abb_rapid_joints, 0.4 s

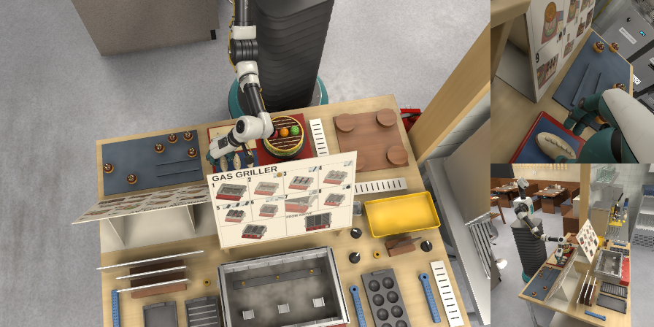R joints 35 18 56 -22 -93 92, 495 -499 61, 0 1 -100, -23 -97 -1, 33, tips 15 23 125, 24 71 125, 6 71 125, -10 41 64, -22 39 59. Torso joints 413. Base. Camera 1090 -641 1538, -35 13 -93, 41 91 -2
MoveAbsJ [34.7,18.1,56.2,-21.6,-93.4,91.8], vmax, fine, tool0;
g_MoveTo 33.1;
Set_thumb [15.0,22.9,124.7];
Set_index [23.6,71.2,125.2];
Set_middle [6.3,70.8,125.3];
Set_ring [-10.2,40.9,64.5];
Set_little [-21.6,38.8,58.8];
Set_torso [413.5];
Set_base [0.0,0.0,0.0];

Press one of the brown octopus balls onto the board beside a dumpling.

MoveAbsJ [29.6,19.1,66.9,-19.9,-99.4,90.4], vmax, fine, tool0;
g_MoveTo 32.8;
Set_thumb [15.2,23.0,124.7];
Set_index [23.3,70.9,125.2];
Set_middle [6.3,70.9,125.3];
Set_ring [-10.2,39.8,66.1];
Set_little [-21.5,38.9,59.7];
Set_base [0.0,0.1,0.0];
